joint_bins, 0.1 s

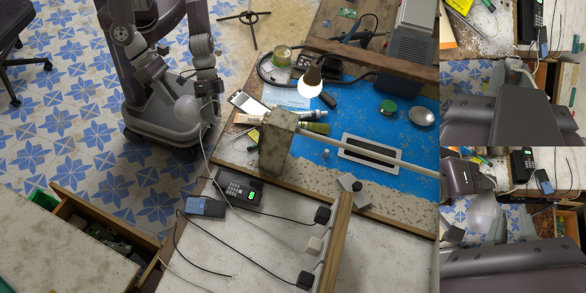R joints 65 -15 48 112 90 31 25, 319 -474 927, 67 -22 -70, 3 -94 33, 24. L joints -60 72 -4 53 -17 13 72, 434 -433 838, 42 -60 -68, -20 -79 57, 28. Torso joints 599. Camera 702 -1070 1771, -19 50 -85, 93 37 1

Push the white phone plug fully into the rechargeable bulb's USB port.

132 123 135 127 128 134 111 64 131 132 126 122 162 136 106 50 128
